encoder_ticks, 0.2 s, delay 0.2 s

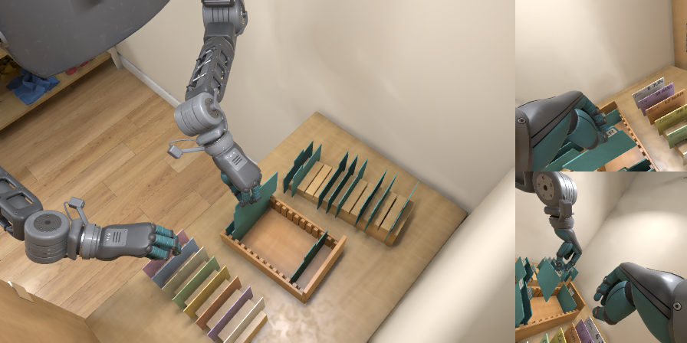R joints -41 18 5 127 77 -41 -69, 332 -178 300, 36 35 -86, 61 61 50, 10, tips 15 34 124, 24 59 125, 6 59 126, -10 40 66. L joints -11 14 -49 119 -31 -75 59, 340 16 252, 7 -7 -100, -99 -9 -6, 0, tips 15 -40 124, 24 -53 125, 6 -54 125, -10 -42 56. Torso joints 748. Base. Camera 693 -222 1063, -40 33 -86, 71 70 -7
1580,2257,2109,3497,2919,1580,1268,10,15,34,124,24,59,125,6,59,126,-10,40,66,1928,2213,1485,3397,1698,1194,2721,0,15,-40,124,24,-53,125,6,-54,125,-10,-42,56,748,0,0,2048

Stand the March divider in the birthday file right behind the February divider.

1580,2257,2110,3497,2919,1580,1268,9,15,35,124,24,59,125,6,58,125,-10,40,67,1922,2207,1486,3382,1681,1204,2744,0,16,-50,121,23,-47,123,6,-50,123,-10,-42,57,748,0,0,2048
